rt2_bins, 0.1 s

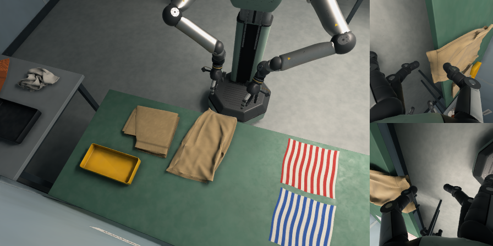R 461 -108 32, 39 1 -92, -92 1 -39, 56, tips 0 -40 145, 23 103 129, 0 34 147, -23 103 129. L 541 101 66, 59 -20 -79, 74 -26 62, 50, tips 0 34 145, 23 -102 129, 0 -33 146, -23 -102 129. Base. Camera 1321 145 1280, -41 -24 -88, -35 93 -10

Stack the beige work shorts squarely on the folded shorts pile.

0 135 129 128 128 117 135 175 128 130 128 128 127 128 128 128 128 128 128 128 127 127 125 125 120 130 154 128 128 128 128 128 128 128 128 128 128 128 128 128 128 128
